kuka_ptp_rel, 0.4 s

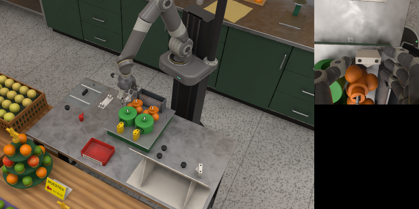R joints 8 20 -5 132 -8 35 142, 436 -88 146, -2 -1 -100, -97 -26 3, 73, tips 0 -46 176, 30 44 178, 0 50 178, -30 44 178. Torso joints 811. Base. Camera 1385 1008 1572, -52 -46 -72, -69 72 4

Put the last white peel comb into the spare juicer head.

PTP_REL {A1 -4.98, A2 -10.79, A3 0.47, A4 -1.81, A5 -5.22, A6 15.13, A7 0.42}
GRIP(74.1)
SET_middle({middle_x 0.0, middle_y -3.3, middle_z 0.2})
